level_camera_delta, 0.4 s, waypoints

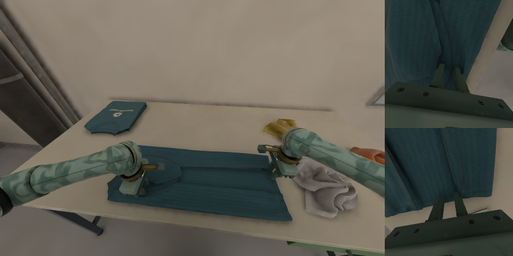R 332 493 290, 0 100 6, 11 -6 99, 24. L -184 490 228, 1 100 6, -11 6 -99, 23. Base. Head 7 40. Camera 1339, 0 64 77, 100 0 0

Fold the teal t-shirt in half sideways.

R498483485493500500500 L498483486493500501500 B500500500 E501500
